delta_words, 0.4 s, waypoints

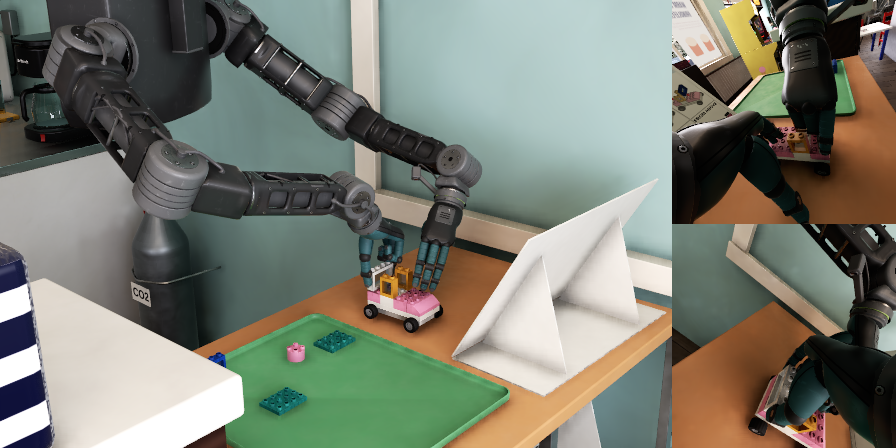R 64 698 1620, 0 100 -1, 65 0 76, 37, tips 16 12 125, 17 83 126, 7 45 63, -10 43 56. L 148 698 1633, -25 97 5, 19 0 98, 96, tips 15 12 123, 21 -106 124, 4 -106 125, -13 -107 122. Base. Camera 776, -1 34 94, 100 3 0

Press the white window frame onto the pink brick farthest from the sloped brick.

R down 1 close 15t502535492i502464492m500500500r500500500 L left 2 down 9 away 1 tipaway 0 B500500500
